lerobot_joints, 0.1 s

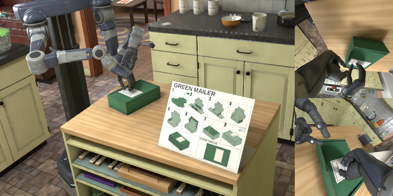R joints 21 77 -89 82 66 -54 18, 545 34 89, 0 1 -100, 68 73 1, 16, tips 15 32 124, 21 62 125, 4 62 125, -12 63 121, -27 65 109. L joints 13 16 -2 117 48 -105 165, 467 113 145, 74 -66 -14, 35 20 91, 4, tips 15 -33 124, 15 -61 126, 6 -43 75, -10 -41 66, -21 -39 59. Torso joints 601. Base. Camera 1991 -818 885, -74 49 -46, 59 80 -9
{"right_j1.pos": 20.8, "right_j2.pos": 77.1, "right_j3.pos": -88.5, "right_j4.pos": 82.1, "right_j5.pos": 66.3, "right_j6.pos": -53.5, "right_j7.pos": 17.7, "right_grip.pos": 16, "right_thumb_x.pos": 15.1, "right_thumb_y.pos": 31.8, "right_thumb_z.pos": 124.2, "right_index_x.pos": 20.9, "right_index_y.pos": 62.4, "right_index_z.pos": 124.9, "right_middle_x.pos": 3.9, "right_middle_y.pos": 62.5, "right_middle_z.pos": 125.3, "right_ring_x.pos": -12.3, "right_ring_y.pos": 62.8, "right_ring_z.pos": 121.4, "right_little_x.pos": -27.3, "right_little_y.pos": 64.8, "right_little_z.pos": 109.3, "left_j1.pos": 12.9, "left_j2.pos": 15.5, "left_j3.pos": -2.2, "left_j4.pos": 117.2, "left_j5.pos": 47.8, "left_j6.pos": -105.2, "left_j7.pos": 164.6, "left_grip.pos": 4, "left_thumb_x.pos": 15.5, "left_thumb_y.pos": -33.4, "left_thumb_z.pos": 124.3, "left_index_x.pos": 15.4, "left_index_y.pos": -60.9, "left_index_z.pos": 125.7, "left_middle_x.pos": 6.5, "left_middle_y.pos": -43.2, "left_middle_z.pos": 74.5, "left_ring_x.pos": -9.9, "left_ring_y.pos": -40.7, "left_ring_z.pos": 65.6, "left_little_x.pos": -21.1, "left_little_y.pos": -38.8, "left_little_z.pos": 59.4, "t1.pos": 601.1, "forward.pos": 0.0, "left.pos": 0.0, "turn_left.pos": 0.0}

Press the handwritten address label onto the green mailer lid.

{"right_j1.pos": 21.8, "right_j2.pos": 76.1, "right_j3.pos": -89.3, "right_j4.pos": 84.4, "right_j5.pos": 64.5, "right_j6.pos": -53.7, "right_j7.pos": 19.6, "right_grip.pos": 16, "right_thumb_x.pos": 15.0, "right_thumb_y.pos": 32.2, "right_thumb_z.pos": 124.2, "right_index_x.pos": 20.9, "right_index_y.pos": 61.8, "right_index_z.pos": 124.9, "right_middle_x.pos": 3.9, "right_middle_y.pos": 62.4, "right_middle_z.pos": 125.3, "right_ring_x.pos": -12.3, "right_ring_y.pos": 62.7, "right_ring_z.pos": 121.5, "right_little_x.pos": -27.1, "right_little_y.pos": 64.9, "right_little_z.pos": 109.1, "left_j1.pos": 12.9, "left_j2.pos": 15.6, "left_j3.pos": -2.2, "left_j4.pos": 117.0, "left_j5.pos": 47.7, "left_j6.pos": -105.1, "left_j7.pos": 164.6, "left_grip.pos": 4, "left_thumb_x.pos": 15.4, "left_thumb_y.pos": -33.3, "left_thumb_z.pos": 124.3, "left_index_x.pos": 15.0, "left_index_y.pos": -61.5, "left_index_z.pos": 125.7, "left_middle_x.pos": 6.5, "left_middle_y.pos": -43.2, "left_middle_z.pos": 74.6, "left_ring_x.pos": -9.9, "left_ring_y.pos": -40.7, "left_ring_z.pos": 65.5, "left_little_x.pos": -20.8, "left_little_y.pos": -38.8, "left_little_z.pos": 59.4, "t1.pos": 601.2, "forward.pos": 0.0, "left.pos": 0.1, "turn_left.pos": 0.0}
